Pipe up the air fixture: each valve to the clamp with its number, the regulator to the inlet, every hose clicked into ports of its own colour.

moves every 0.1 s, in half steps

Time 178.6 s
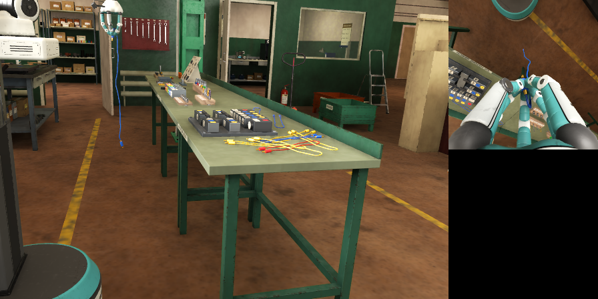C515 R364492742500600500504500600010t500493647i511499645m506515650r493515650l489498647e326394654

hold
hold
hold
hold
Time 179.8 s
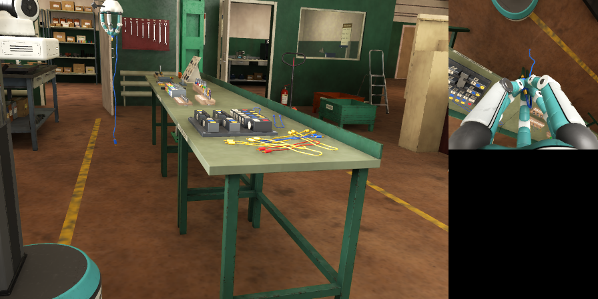C515 R364492742500600500504500600010t500493647i511499645m506515650r493515650l489498647e326394654

hold
hold
hold
hold
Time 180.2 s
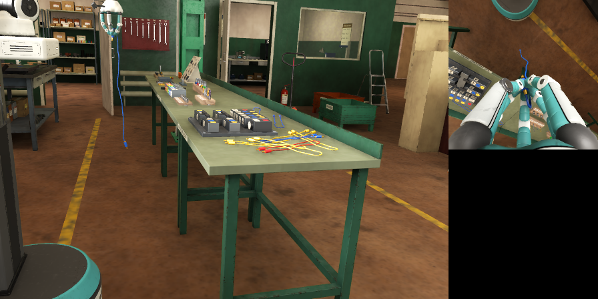C515 R364492742500600500504500600010t500493647i511499645m506515650r493515650l489498647e326394654

hold
hold
hold
hold
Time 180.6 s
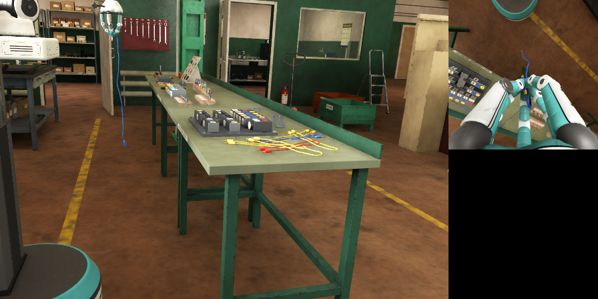C515 R364492742500600500504500600010t500493647i511499645m506515650r493515650l489498647e326394654

hold
hold
hold
hold
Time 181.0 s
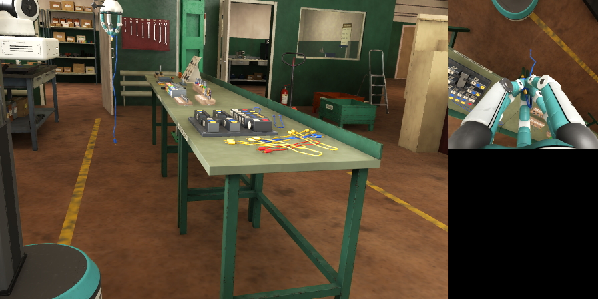C515 R364492742500600500504500600010t500493647i511499645m506515650r493515650l489498647e326394654

hold
hold
hold
hold
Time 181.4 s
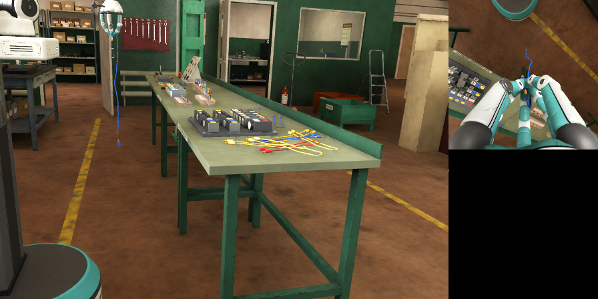C515 R364492742500600500504500600010t500493647i511499645m506515650r493515650l489498647e326394654

hold
hold
hold
hold
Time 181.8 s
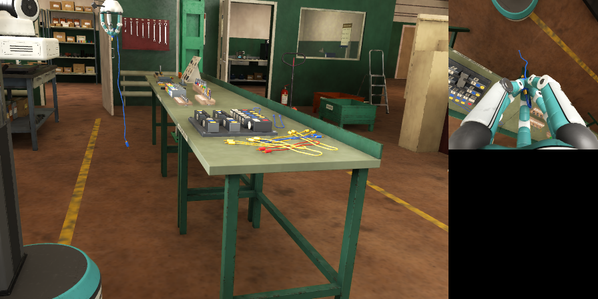C515 R364492742500600500504500600010t500493647i511499645m506515650r493515650l489498647e326394654

hold
hold
hold
hold
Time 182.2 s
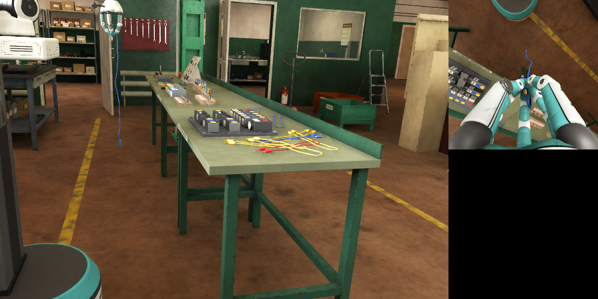C515 R364492742500600500504500600010t500493647i511499645m506515650r493515650l489498647e326394654

hold
hold
hold
hold
